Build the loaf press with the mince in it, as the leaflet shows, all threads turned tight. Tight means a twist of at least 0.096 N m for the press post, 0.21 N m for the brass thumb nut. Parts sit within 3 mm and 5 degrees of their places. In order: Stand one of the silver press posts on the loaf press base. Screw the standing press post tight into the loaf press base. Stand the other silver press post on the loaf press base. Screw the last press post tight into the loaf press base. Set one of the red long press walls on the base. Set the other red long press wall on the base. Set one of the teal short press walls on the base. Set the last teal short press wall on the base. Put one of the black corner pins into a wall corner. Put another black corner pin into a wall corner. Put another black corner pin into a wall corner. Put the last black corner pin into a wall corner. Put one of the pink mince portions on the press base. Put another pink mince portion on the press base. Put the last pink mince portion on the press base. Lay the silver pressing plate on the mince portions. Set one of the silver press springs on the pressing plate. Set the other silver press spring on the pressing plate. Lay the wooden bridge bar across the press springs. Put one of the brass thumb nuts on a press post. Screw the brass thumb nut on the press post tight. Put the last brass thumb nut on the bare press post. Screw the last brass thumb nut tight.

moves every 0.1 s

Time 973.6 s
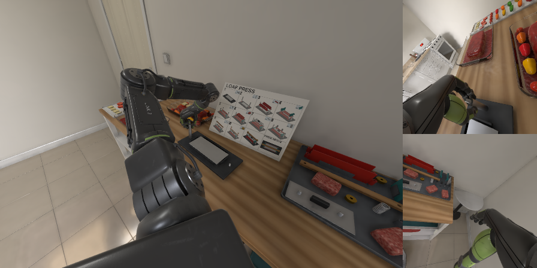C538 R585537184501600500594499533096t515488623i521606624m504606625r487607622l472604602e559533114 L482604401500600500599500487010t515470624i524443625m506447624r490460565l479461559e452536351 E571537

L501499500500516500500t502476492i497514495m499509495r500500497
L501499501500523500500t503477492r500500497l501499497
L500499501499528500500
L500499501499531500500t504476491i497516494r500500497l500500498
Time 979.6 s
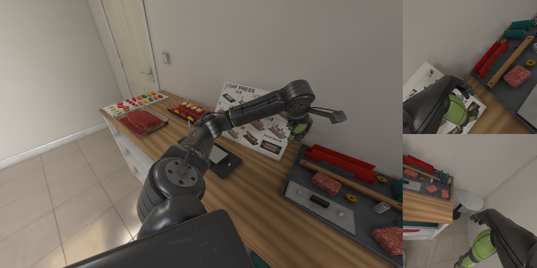C538 R585536184501600500594499533096t515488623i521606624m504606625r487607622l472604602e558533115 L589586354500600500415500447030t515476624i524431625m506431625r490460566l479461560e508577357 E571537

L555503472
L555503472501499500500
L554502473501498499500
L554502473
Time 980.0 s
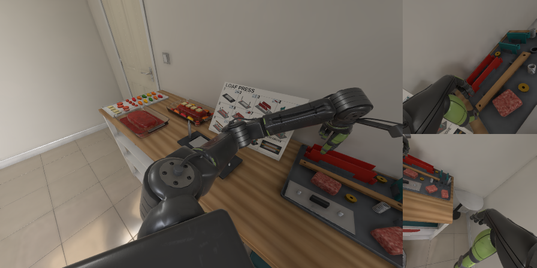C538 R585536184500600500594499533096t515488623i521606624m504606625r487607622l472604602e558533115 L616588341499600500417499445030t515476624i524431625m506431625r490460566l479461560e532576346 E571537

L548503476500499499500
L538502482500499499500
L524501489500499499500
L510500495
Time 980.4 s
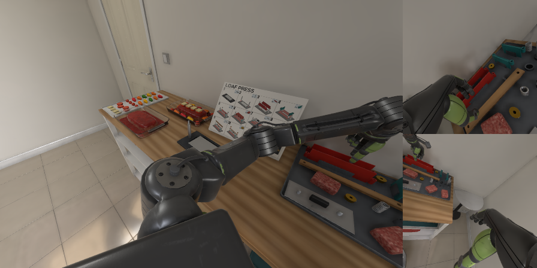C538 R584537184500600500594499533096t515488623i521606624m504606625r487607622l472604602e558533115 L633588333499600500418499443030t515476624i524431625m506431625r490460566l479461560e545572334 E571537

L501500500
hold
hold
hold
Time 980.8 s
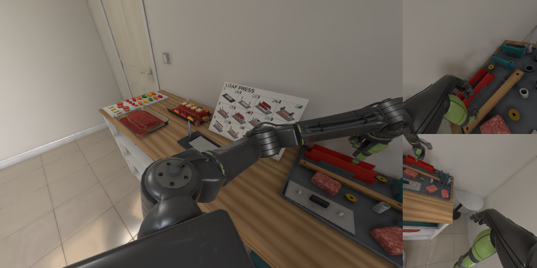C538 R584536184501600500594499533096t515488623i521606624m504606625r487607622l472604602e558533115 L634589332499600500418499443030t515476624i524431625m506431625r490460566l479461560e546572333 E571537

hold
L498499501
L497499502
hold
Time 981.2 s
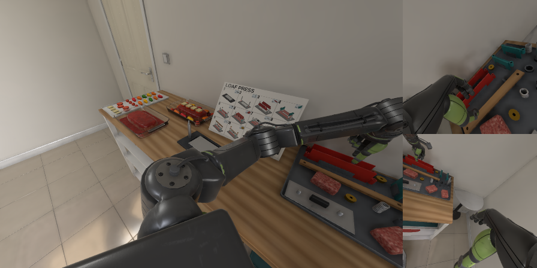C538 R584536184500600500594499533096t515488623i521606624m504606625r487607622l472604602e558533115 L634589332499600500418500443030t515476624i524431625m506431625r490460566l479461560e545572334 E571537

hold
hold
B501498500
B505492500
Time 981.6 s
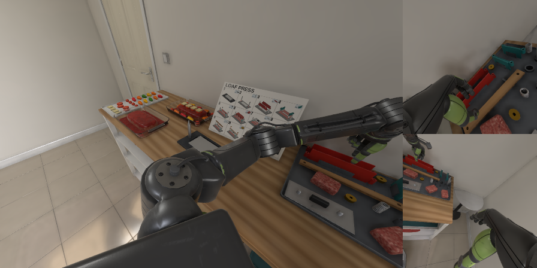C538 R585536184501600500594499533096t515488623i521606624m504606625r487607622l472604602e558533115 L634589333499600500418499443030t515476624i524431625m506431625r490460566l479461560e545572334 E571537

B511481500
B517469499
L504500495 B523459499
B527453499
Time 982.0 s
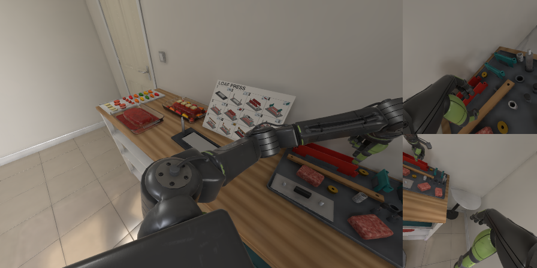C538 R585536184501600500594499533096t515488623i521606624m504606625r487607622l472604602e557533116 L635589332499600500418500443030t515476624i524431625m506431625r490460566l479461560e544572335 E571537

B530448499
B532445498
B532445499
B530448499
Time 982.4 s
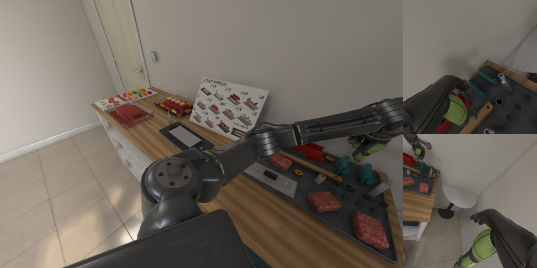C538 R585537184500600500594500533096t515488623i521606624m504606625r487607622l472604602e555533117 L634589333499600500418499443030t515476624i524431625m506431625r490460566l479461560e543572336 E571537

B526454499
B522461499
B517470499
B512480499
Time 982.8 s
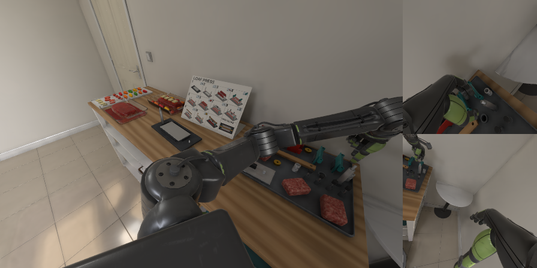C537 R584537185500600501594500533096t515488623i521606624m504606625r487607622l472604602e557533116 L633589333499600500418499443030t515476624i524431625m506431625r490460566l479461560e544573335 E571537

B505491500
hold
hold
hold
